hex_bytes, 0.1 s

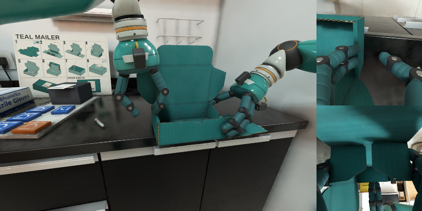R 156 152 318, -73 68 -11, 15 0 -99, 106, tips 0 -62 146, 12 62 147, -12 62 147. L -31 111 280, 12 99 7, -98 13 -17, 29, tips 0 24 145, 12 -21 146, -12 -22 146. Base. Head -3 20. Camera 180, 0 34 94, 100 0 0

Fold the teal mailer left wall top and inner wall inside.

80080080080080080045780080080080080080080080080080A80080D800800800C35800800800800800800800800800800800800800800
